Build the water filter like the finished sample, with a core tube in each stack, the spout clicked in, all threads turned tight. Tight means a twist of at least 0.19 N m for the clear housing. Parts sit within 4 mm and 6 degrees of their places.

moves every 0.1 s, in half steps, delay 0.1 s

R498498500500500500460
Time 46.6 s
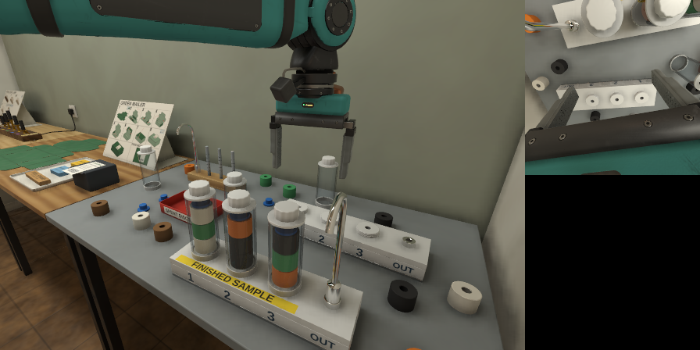C522 R519541355500600500410500544110

R503482490500502500460
R512458475502504498460
R527438450504508496475
R541434426506512497500
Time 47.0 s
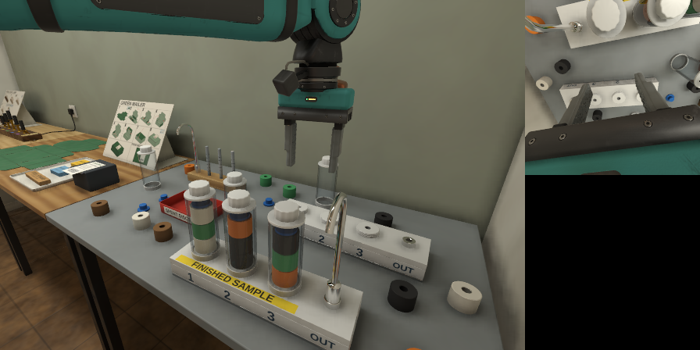C522 R521536351500600501411500546058

R553442409509514495500
R562454398509516495500
R565468394509516495500
R567480392507518495500
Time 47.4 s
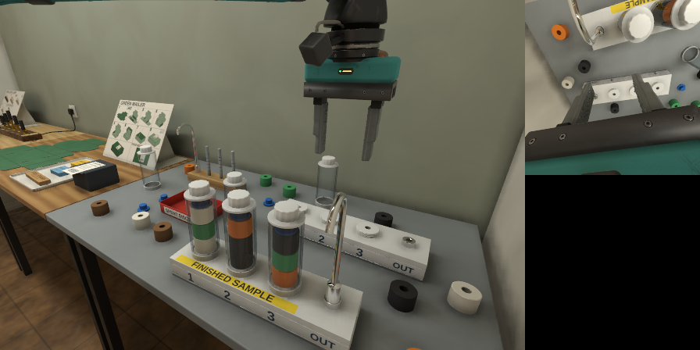C522 R531527335503600506416499554058

R567496390507518493500
R565510392507518493500
R562532396507516493500
R558554403507514493500
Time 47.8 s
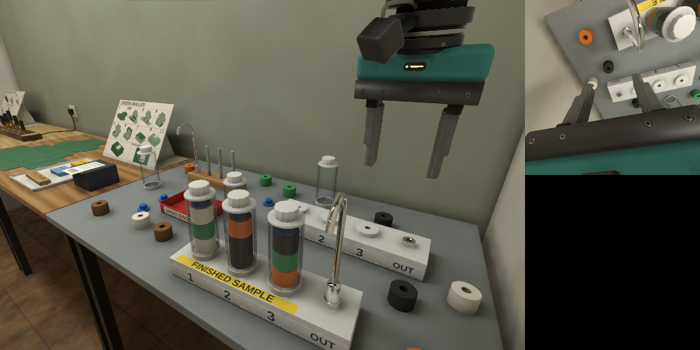C522 R543529316508599511422499562058

R548580420505512494500
R536600439502510496500
R522614462500506496500
R510624481
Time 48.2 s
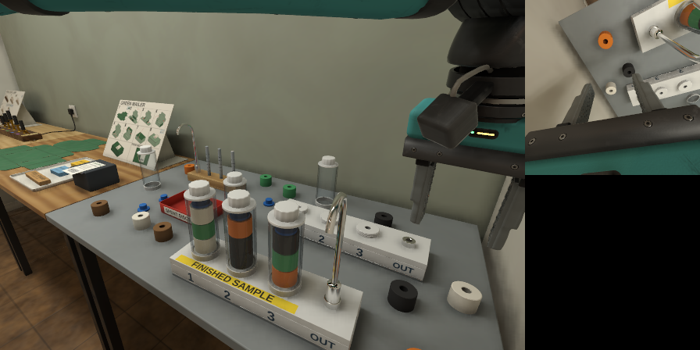C522 R551545304511599513426499567058

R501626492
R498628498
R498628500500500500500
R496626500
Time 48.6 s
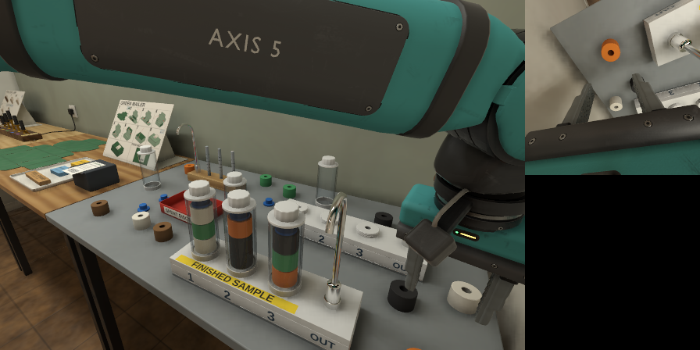C522 R551567303511599513426500567058

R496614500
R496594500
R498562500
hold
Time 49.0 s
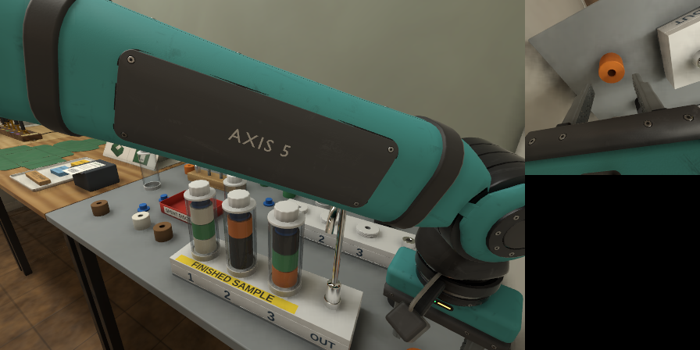C522 R551585303511599513426500568058

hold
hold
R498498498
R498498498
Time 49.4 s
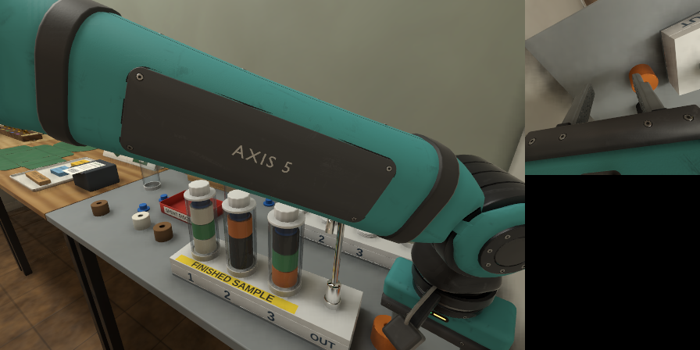C522 R551586303511599513426500568058

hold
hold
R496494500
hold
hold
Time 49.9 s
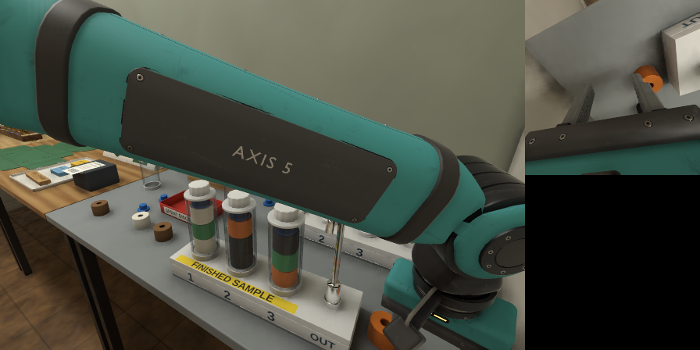C522 R551586303511599513426500568058

hold
R498492498
R496464502502496498500
R495434506502488498500
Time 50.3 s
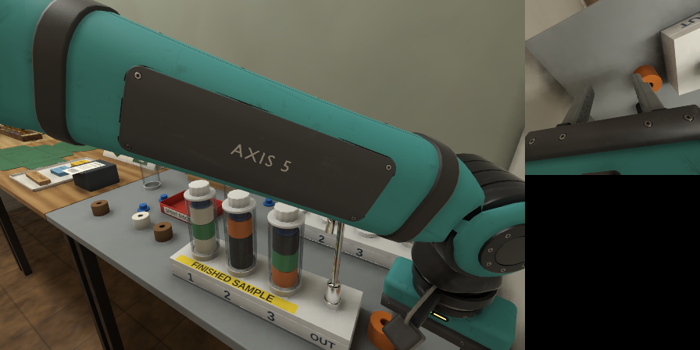C522 R551585303511599513426500567058

R492408515504476496500
R490404523507466495500
R489412529509458495500
R487422531509456495500
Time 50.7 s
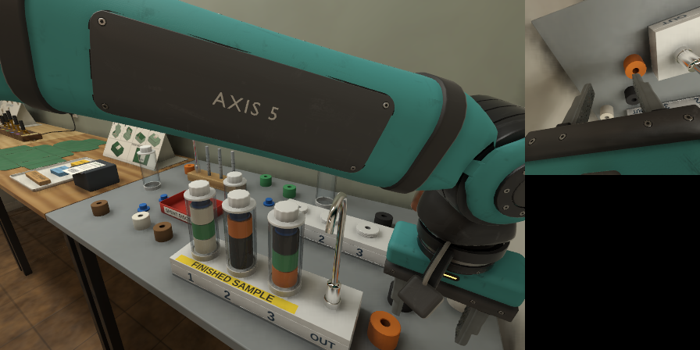C522 R550570307511598518415500553058

R489434531508456497500
R487442531508456497500
R487448531510456497500
R485454529510456497500
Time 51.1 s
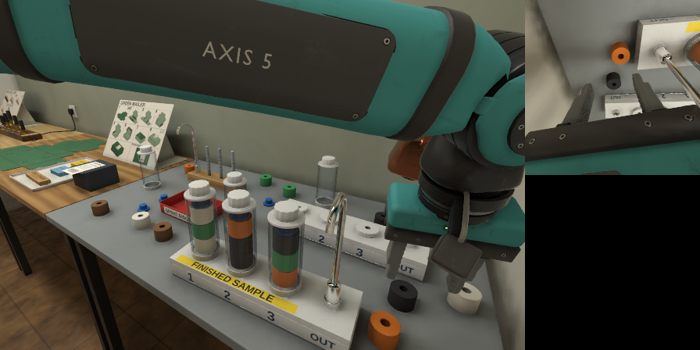C522 R548559312508596525404500528058

R487460529510456499500
R487470529510458499500
R488492525508464501500
R488518519506472501500
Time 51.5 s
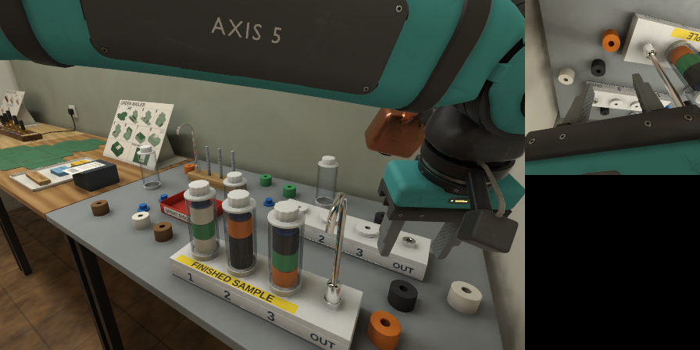C522 R546554318501595532400500503058

R493560511504482500500
R495596506
R498620502
R498626500
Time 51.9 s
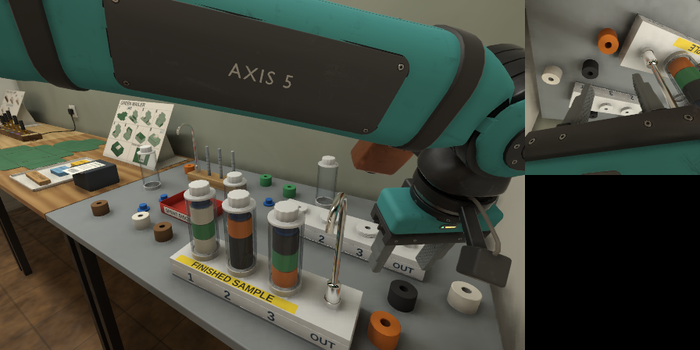C522 R545568319498594534400500495058

R498610500
R498586500
R496550500
hold
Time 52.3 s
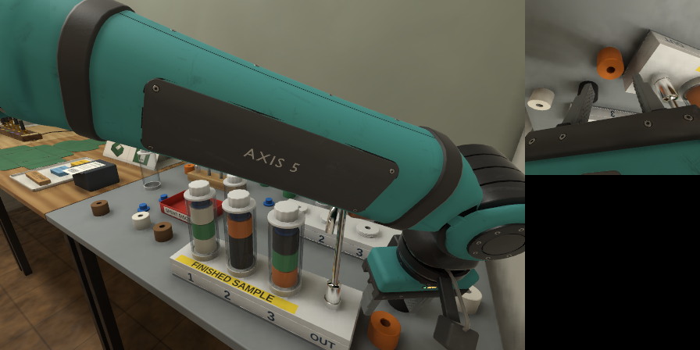C522 R546585319498594534400500495058

hold
hold
hold
R498498498500490500496
R498500496500478500500
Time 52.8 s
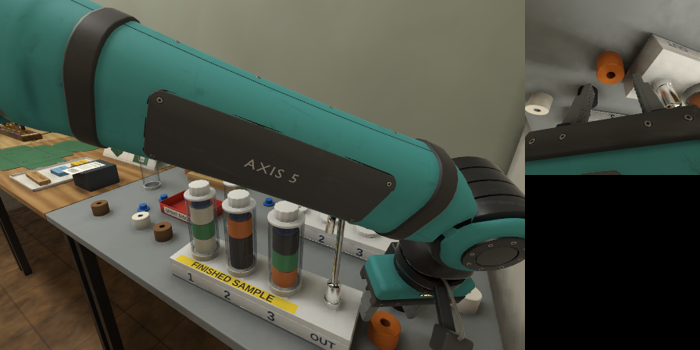C522 R545586319498594534400500495058

R501506494500470500500
R501514492500470500500
R499530494500478500500
R498544496
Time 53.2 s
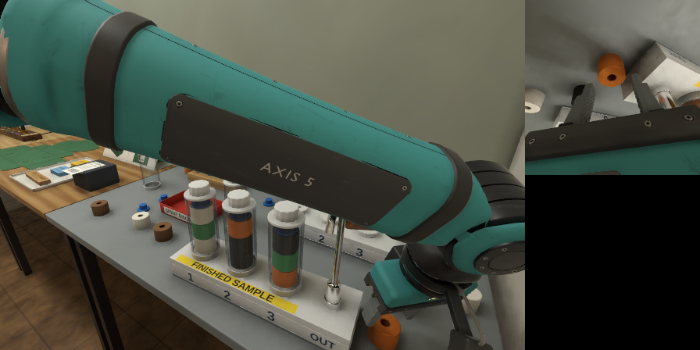C522 R546588318493594533402500479054

R498540500
R498524500500500500460
R498506500500500498460
R496500498500500498460
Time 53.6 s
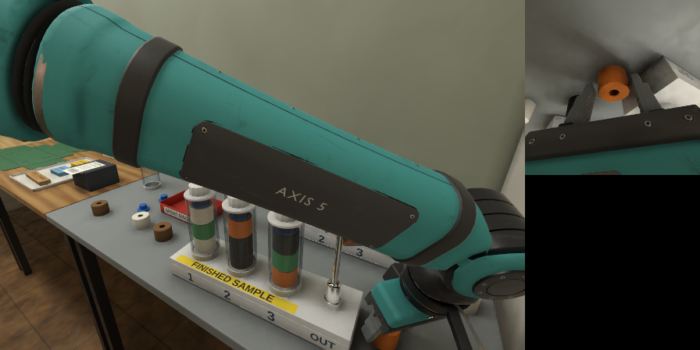C522 R546594318492594533403500476044

R496500498500500500490
R498500500500500500490
R498500500500500500490
hold
hold
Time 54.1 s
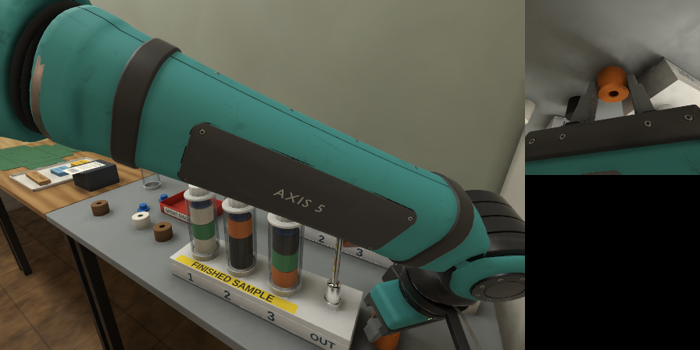C522 R546594318492594533403500476043

R498496500
R502478502500502500500
R505456509
R514428525500506500500
R520414546500508500500
R527416575500512500500
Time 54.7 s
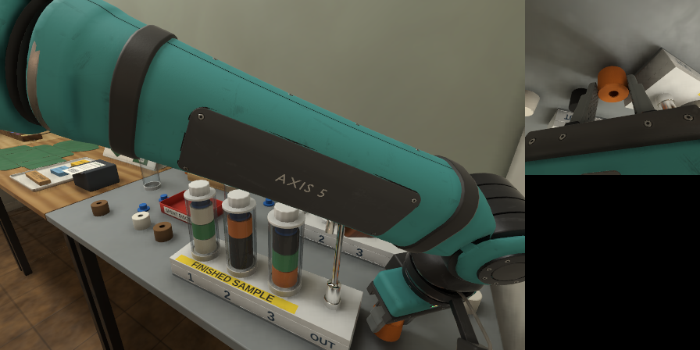C522 R547586321493594533402500478043

R529430597500516500500
R529452617500518500500
R528468625502520498500
R526484629502518498500
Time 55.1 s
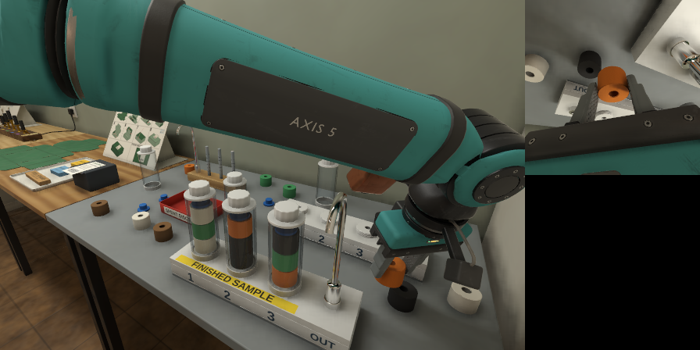C522 R553575338495594532401500487043

R523494631502518498500
R519504630502518500500
R518508628502516500500
R513510612502514500500
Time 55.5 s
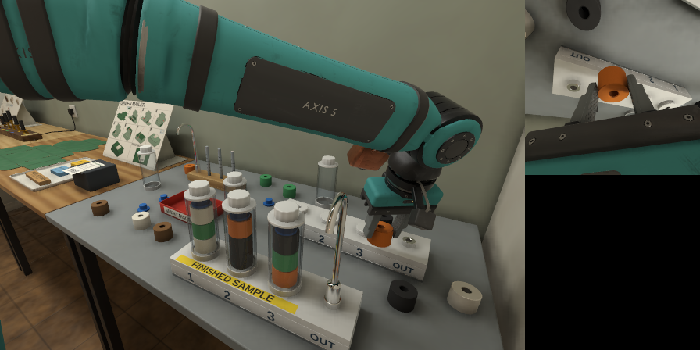C522 R557575360499594533400500498043

R509508589502510498500
R505506553
hold
hold
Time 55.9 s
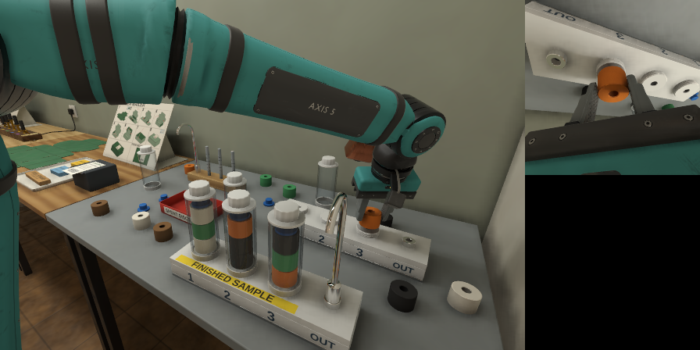C522 R559577375501594533400500504043

hold
R498504500
R498512500
R498516500
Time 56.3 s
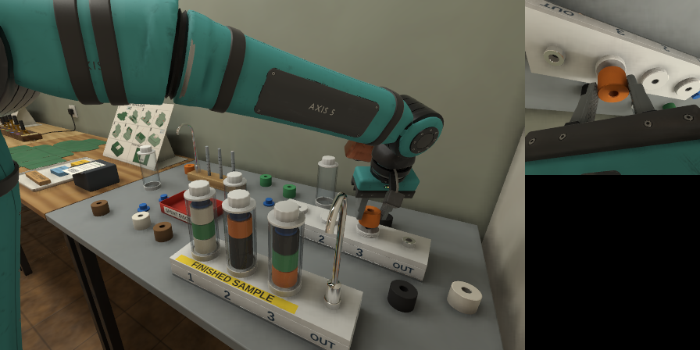C522 R559577375501594534400500504043

R498514498
R498508498500502500500
hold
hold
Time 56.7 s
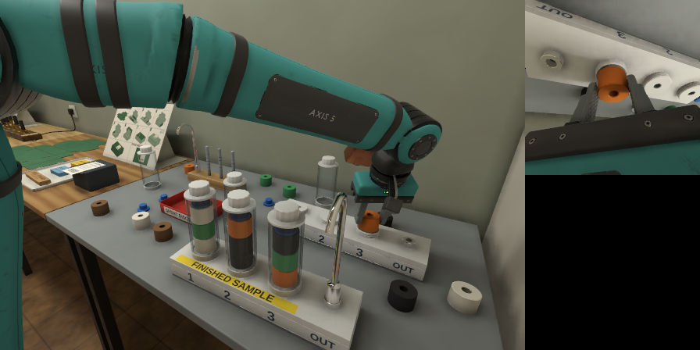C522 R559580375501594534400500504043

R498498500
hold
R498498500500500500515
hold
hold
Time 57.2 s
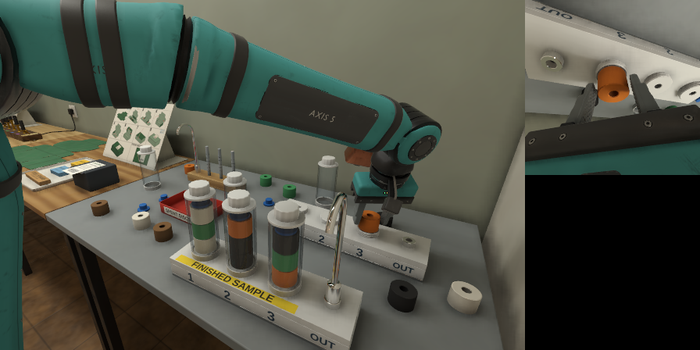C522 R559580375502594534400500505058

hold
R496492500
R498468500
R498442498
R507434487496502500500
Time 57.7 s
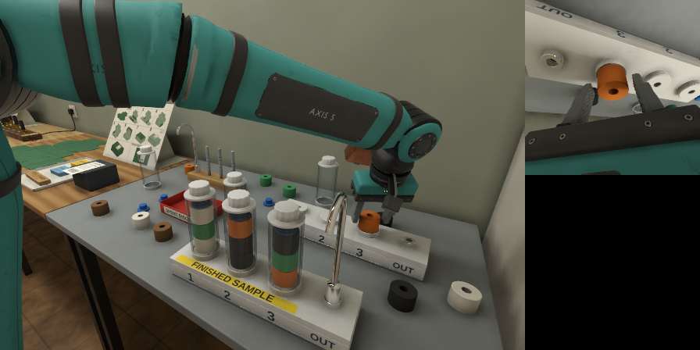C522 R559576375502594534400500505058

R517448471492508499500
R538476443486516501500
R556498421482524502500
R568514400478530504500
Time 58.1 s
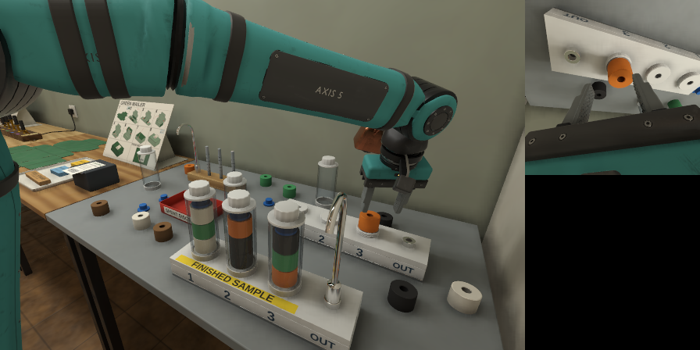C522 R565570367503596527401500512058

R575522393475534506500
R573528393475534506500
R573532393475532506500
R568542396475532508500
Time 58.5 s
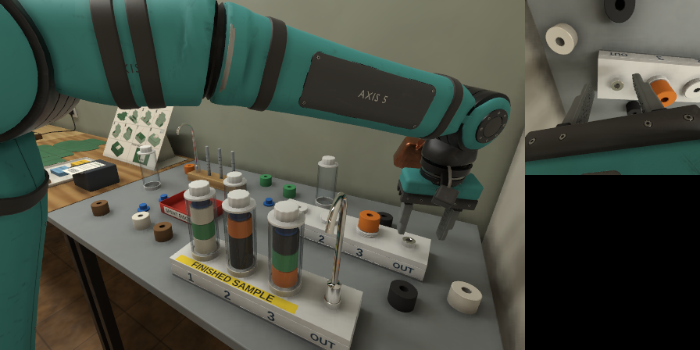C522 R578575349503599513405499532058

R564548404477530508500
R547554426481522506500
R531552453488514503500
R512536477
